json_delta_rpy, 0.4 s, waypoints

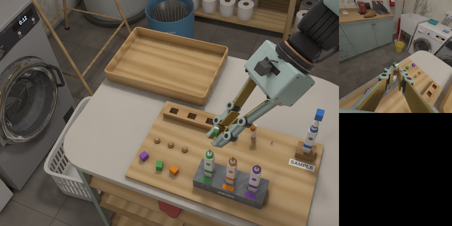R 782 215 1087, 48 51 -72, 73 -69 0, 14. Camera 629 723 1839, 30 -55 -78, -91 -40 -8

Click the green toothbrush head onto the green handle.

{"arm": {"position": {"x": 11.1, "y": 14.1, "z": -9.4}, "rotation": {"roll": 0.6, "pitch": -0.7, "yaw": -1.5}, "grip": 0.04}}
